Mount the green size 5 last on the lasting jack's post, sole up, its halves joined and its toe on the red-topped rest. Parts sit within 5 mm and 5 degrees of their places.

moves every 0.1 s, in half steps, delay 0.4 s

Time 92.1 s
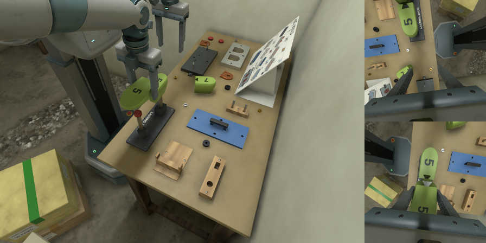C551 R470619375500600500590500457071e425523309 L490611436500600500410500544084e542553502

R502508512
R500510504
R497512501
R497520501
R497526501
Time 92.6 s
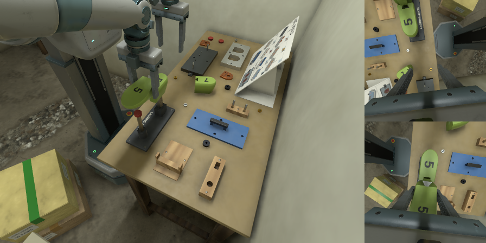C551 R470620377499600500590500457071e428523310 L490611436500600500410500544084e542553502

R497534501
R497536501e517520501
R497532501
R497526501
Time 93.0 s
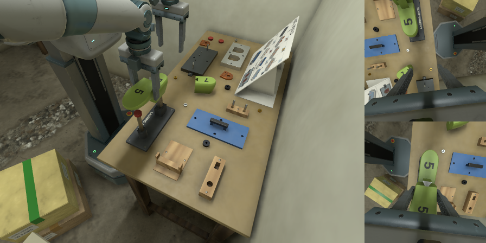C551 R471623377499600500590500457071e430525310 L490611436500600500410500544084e542553502

R497518501
R497512501
R497506501
hold
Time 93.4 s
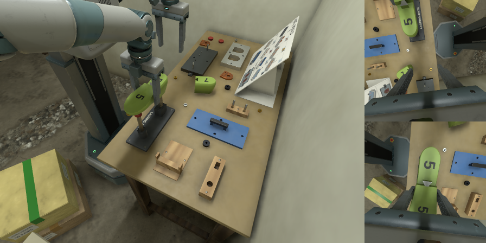C551 R471629377499600500590501457071e432528310 L490611436500600500410500544084e542553502

hold
hold
R499502502500502500526
hold
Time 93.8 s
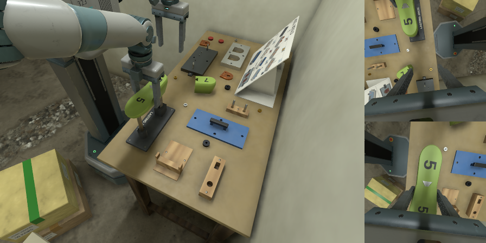C551 R470632377500600500590500457071e433530310 L490611436500600500410500544084e542553502

hold
hold
R497488501
R497470503
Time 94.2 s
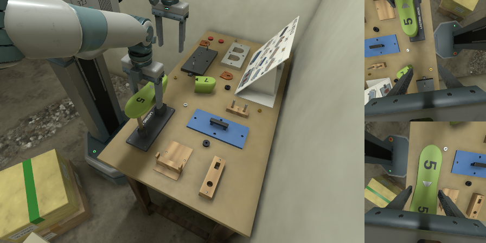C551 R471632377499600500590500456097e433530310 L490611436500600500410500544084e542553502

R497444501
R497418501e469452506
R499402502e462444508
R499396502e461444509
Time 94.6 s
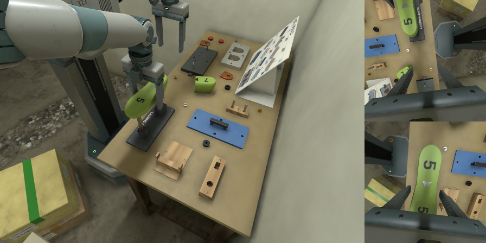C551 R470631377499600500590500456097e432529310 L490611436500600500410500544084e542553502

R499406502e466456507
R499426502e473468506
R497450501
hold
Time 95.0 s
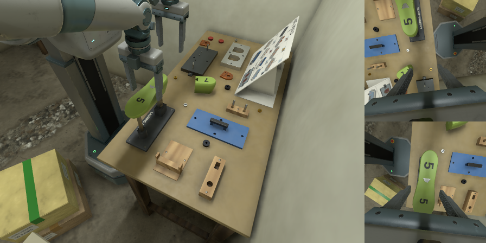C551 R470617377500600500590500456097e426521311 L490611436500600500410500544084e542553502

hold
hold
hold
hold
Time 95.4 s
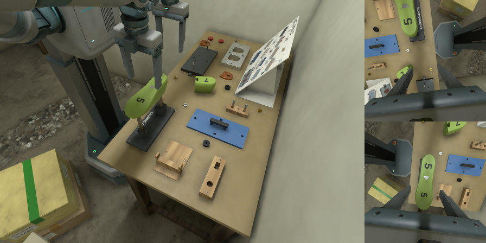C551 R471607377500600500590500456097e422516311 L490611436500600500410500544084e542553502

hold
hold
hold
R497500501
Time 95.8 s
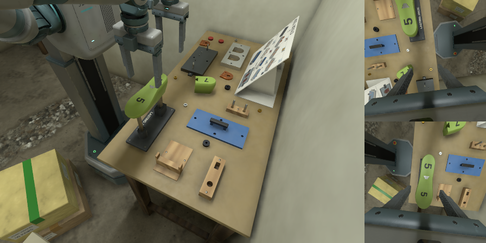C551 R471606377499600500590500456097e422516312 L490611436500600500410500544084e542553502

hold
hold
hold
hold
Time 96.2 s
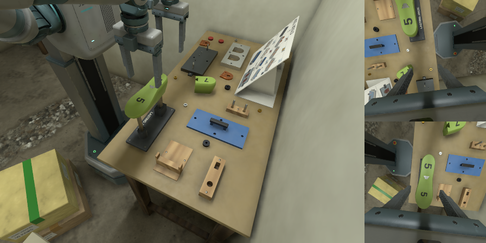C551 R470606377499600500590500456097e422516312 L490611436500600500410500544084e542553502

done
